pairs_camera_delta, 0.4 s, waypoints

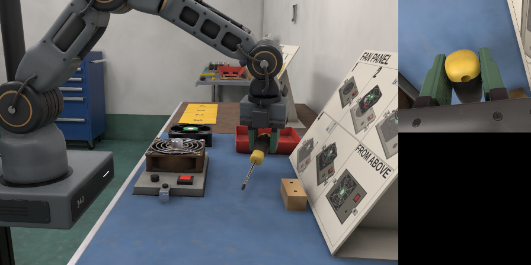R 143 25 809, 6 92 39, 93 9 -35, 33. Base. Camera 288, 1 -97 -25

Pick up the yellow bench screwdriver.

position x=+22 y=-30 z=-6 rotation rx=+6.9 ry=+13.9 rz=+0.0 grip=-3 | base forward=+1 left=+0 turn_left=+0.0
